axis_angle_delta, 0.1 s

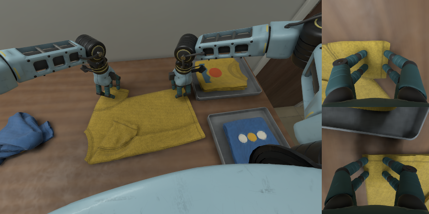R 470 -192 18, 0 -1 -100, -100 0 0, 30, tips 19 -23 131, 19 23 131, -19 23 131, -19 -23 131. L 543 100 19, 0 0 -100, 85 -52 0, 35, tips 19 26 131, 19 -25 131, -19 -25 131, -19 25 131. Base. Head -14 60. Camera 119 -17 542, 48 -12 -87, -25 -97 0

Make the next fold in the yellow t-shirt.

right position: 0.0 0.0 -0.4; gripper: 2.9; thumb: 0.0 0.0 0.0; index: 0.0 0.0 0.0; middle: 0.0 0.1 -0.1; ring: 0.0 -0.1 -0.1
left position: 0.0 0.0 -0.4; gripper: 3.5; thumb: 0.0 0.1 0.0; index: 0.0 0.0 0.0; middle: 0.0 0.0 0.0; ring: 0.0 0.0 -0.1
base: 0.0 0.0 0.0
head: -0.2 -0.1
